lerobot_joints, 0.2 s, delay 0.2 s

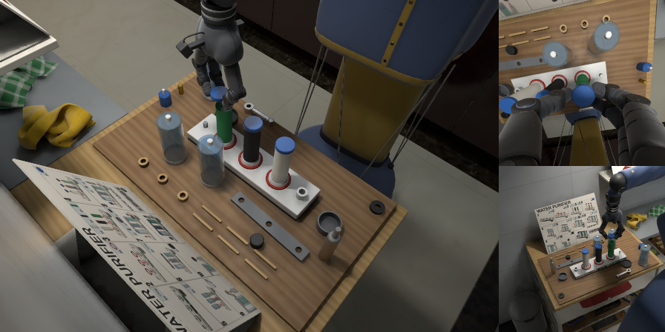R joints 130 35 -117 123 -71 25 -77, 632 -149 208, 1 0 -100, -32 -95 0, 31, tips 0 -27 177, 15 27 179, -15 27 178. Torso joints 574. Camera 1069 231 760, -48 -32 -82, -60 80 4
{"j1.pos": 129.8, "j2.pos": 35.0, "j3.pos": -117.2, "j4.pos": 122.6, "j5.pos": -70.7, "j6.pos": 24.5, "j7.pos": -77.2, "grip.pos": 21, "thumb_x.pos": 0.0, "thumb_y.pos": -27.1, "thumb_z.pos": 176.7, "index_x.pos": 15.2, "index_y.pos": 26.7, "index_z.pos": 178.7, "middle_x.pos": -15.2, "middle_y.pos": 26.9, "middle_z.pos": 177.8, "t1.pos": 574.1}

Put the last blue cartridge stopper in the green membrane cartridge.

{"j1.pos": 128.9, "j2.pos": 34.7, "j3.pos": -117.1, "j4.pos": 123.4, "j5.pos": -70.1, "j6.pos": 24.1, "j7.pos": -75.6, "grip.pos": 11, "thumb_x.pos": 0.0, "thumb_y.pos": -17.2, "thumb_z.pos": 173.8, "index_x.pos": 15.2, "index_y.pos": 17.1, "index_z.pos": 176.3, "middle_x.pos": -15.2, "middle_y.pos": 19.3, "middle_z.pos": 175.9, "t1.pos": 574.1}
